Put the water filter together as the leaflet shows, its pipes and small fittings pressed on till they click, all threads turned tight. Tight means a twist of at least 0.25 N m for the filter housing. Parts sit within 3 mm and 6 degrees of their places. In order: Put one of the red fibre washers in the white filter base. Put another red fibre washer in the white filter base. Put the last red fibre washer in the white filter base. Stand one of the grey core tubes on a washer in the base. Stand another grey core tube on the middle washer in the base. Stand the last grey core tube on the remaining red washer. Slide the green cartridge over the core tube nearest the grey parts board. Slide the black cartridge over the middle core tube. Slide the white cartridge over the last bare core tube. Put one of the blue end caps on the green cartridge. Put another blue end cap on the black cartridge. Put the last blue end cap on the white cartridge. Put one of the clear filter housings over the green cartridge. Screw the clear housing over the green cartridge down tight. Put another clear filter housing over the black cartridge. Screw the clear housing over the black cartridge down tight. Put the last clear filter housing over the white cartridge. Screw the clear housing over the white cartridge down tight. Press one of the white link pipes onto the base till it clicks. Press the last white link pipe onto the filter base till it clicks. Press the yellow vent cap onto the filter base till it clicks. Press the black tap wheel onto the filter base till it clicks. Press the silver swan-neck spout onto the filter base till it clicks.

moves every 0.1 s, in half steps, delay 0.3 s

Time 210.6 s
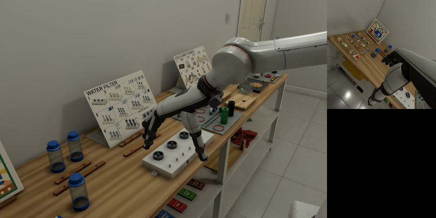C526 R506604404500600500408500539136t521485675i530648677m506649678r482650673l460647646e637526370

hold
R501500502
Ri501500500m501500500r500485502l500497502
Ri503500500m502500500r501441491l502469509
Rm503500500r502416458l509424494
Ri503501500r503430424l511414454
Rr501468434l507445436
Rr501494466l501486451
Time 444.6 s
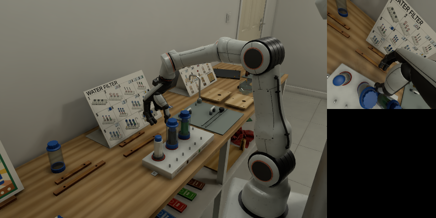C526 R494647524525595481424531557061t518528676i534610678m509611678r486557594l470555585e572550446

R541500501
R555500496t503486500
R554500481t505485500
R545498463t507487500
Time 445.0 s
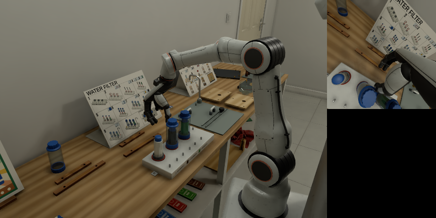C526 R496647525525595482424531557061t518528676i534610678m509611678r486557594l470555585e573550446

R530496451t507491501
R512496447t508497501
R496498450t506502501
R480500455t501508500
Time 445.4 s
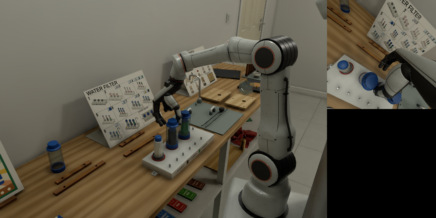C526 R507647519524595482423530557076t520513676i534610678m509611678r486557594l470555585e580547438

R467500464t498509500
R458502479t497508500
R452500494t497507500
R454500513t498506499
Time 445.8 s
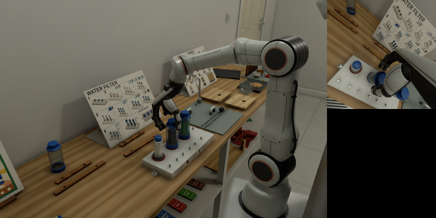C526 R504647510525595482424531557073t524516677i534610678m509611678r486557594l470555585e583547434

R460500531t498507499
R473500544t497507499
R490500553
R510500553t494504499
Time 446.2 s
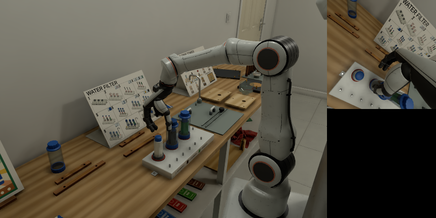C526 R494648510525595481424532557069t524520677i534610678m509611678r486557594l470555585e578548438

R526498550t490502499
R541500537t490497500
R553500522t493493501
R557500502t496491501
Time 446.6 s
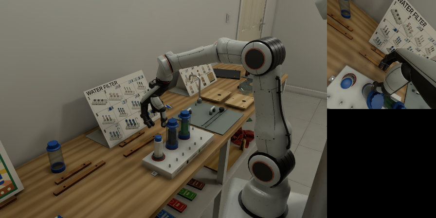C526 R492648520525595481425532557059t524530676i534610678m509611678r486557594l470555585e572549445

R555500486t499488501
R545500470t502488501
R531500456t505490501
R514498449t507493501
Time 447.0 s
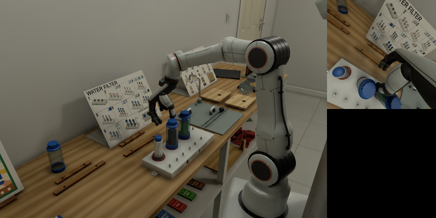C526 R502648524525595481424531557059t515530676i534610678m509611678r486557594l470555585e575549444

R497498447t508496501
R495496458505500506500t507500500
R506490475513500517500t506503500
R513486485518500524500t502505500
